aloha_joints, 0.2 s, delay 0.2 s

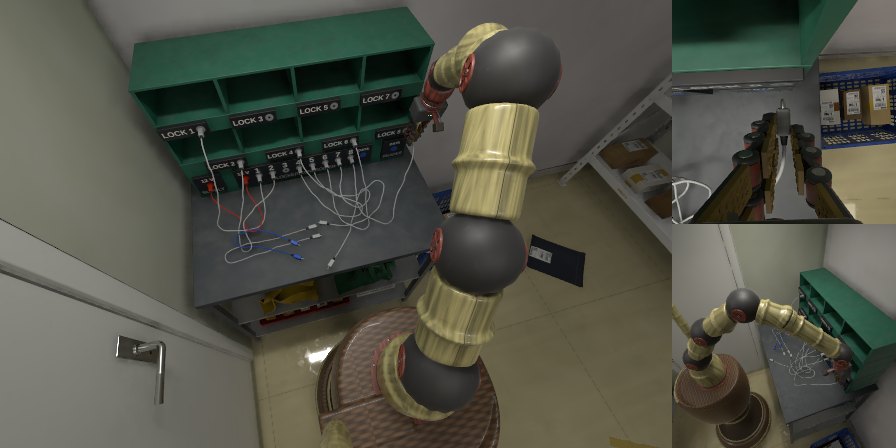R joints 24 36 9 83 8 41 -30, 709 -276 971, 22 0 -97, 0 -100 0, 12. Torso joints 221. Base. Camera 43 171 1696, 48 -13 -87, -26 -97 0
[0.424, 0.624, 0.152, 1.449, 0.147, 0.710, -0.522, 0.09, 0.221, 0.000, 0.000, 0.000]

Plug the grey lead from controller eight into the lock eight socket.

[0.418, 0.641, 0.146, 1.428, 0.143, 0.720, -0.513, 0.00, 0.221, 0.000, 0.000, 0.000]
